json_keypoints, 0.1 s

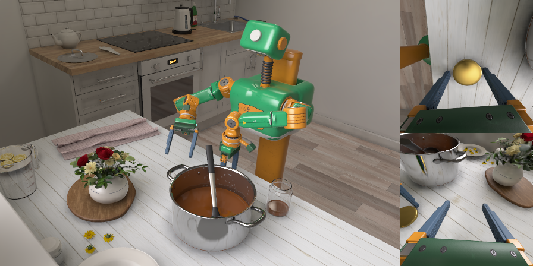R 466 -76 84, 70 44 -56, 53 -85 0, 80. L 358 81 12, 0 -1 -100, 98 19 0, 80. Camera 1197 712 742, -64 -60 -47, -70 72 3
{"right": {"points": [381.7, -128.5, 151.9, 439.4, -33.7, 84.3, 492.1, -118.1, 84.3]}, "left": {"points": [357.6, 82.3, 132.1, 407.0, 90.2, 12.1, 308.8, 71.3, 12.1]}}

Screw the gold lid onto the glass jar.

{"right": {"points": [382.2, -128.5, 151.7, 439.8, -33.8, 84.1, 492.6, -118.2, 84.0]}, "left": {"points": [357.4, 82.2, 130.0, 406.9, 89.9, 10.0, 308.7, 71.1, 9.9]}}
